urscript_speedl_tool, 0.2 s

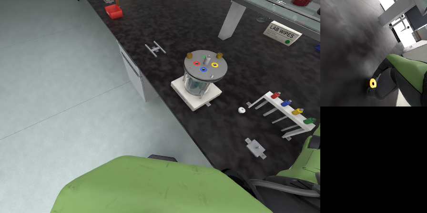R 734 581 110, -20 94 -27, 81 0 -59, 11, tips 16 29 124, 16 65 125, 6 44 70, -10 40 61. Base. Camera 1407, 0 87 49, 100 0 0

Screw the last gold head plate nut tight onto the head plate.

speedl(in_tool([-0.012, 0.001, -0.055, 0.02, 0.02, 0.08]), a=5)
rq_move(255)
set_thumb([0.000, 0.000, 0.000])
set_index([0.000, 0.000, 0.000])
set_middle([0.000, 0.000, -0.008])
set_ring([0.000, 0.000, -0.007])
set_base([0.000, 0.000, 0.00])
